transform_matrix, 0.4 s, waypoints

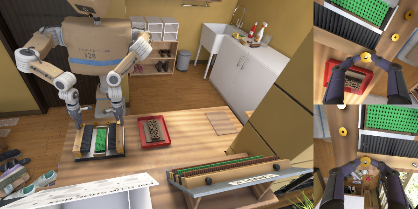R 421 -131 919, -1 0 -100, 100 7 -1, 22, tips 0 -20 146, 0 19 146. L 419 94 919, 0 1 -100, -89 -45 0, 23, tips 0 20 146, 0 -19 146. Base. Camera 1096 153 1689, -72 18 -68, 16 98 8
right matrix: -0.074 0.997 -0.006 0.421 0.997 0.074 -0.002 -0.131 -0.001 -0.006 -1.000 0.919; gripper: 0.022; thumb: 0.000 -0.020 0.146; index: 0.000 0.019 0.146
left matrix: 0.450 -0.893 -0.001 0.419 -0.893 -0.450 0.007 0.094 -0.006 -0.003 -1.000 0.919; gripper: 0.023; thumb: 0.000 0.020 0.146; index: 0.000 -0.019 0.146
base: 0.000 0.000 0.000

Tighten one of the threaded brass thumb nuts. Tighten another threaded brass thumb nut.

right matrix: -0.132 0.991 -0.005 0.421 0.991 0.132 0.002 -0.131 0.003 -0.005 -1.000 0.920; gripper: 0.021; thumb: 0.000 -0.021 0.146; index: 0.000 0.020 0.146
left matrix: 0.490 -0.872 -0.002 0.420 -0.872 -0.490 0.007 0.094 -0.007 -0.002 -1.000 0.919; gripper: 0.022; thumb: 0.000 0.021 0.146; index: 0.000 -0.021 0.146
base: 0.000 -0.001 -0.001
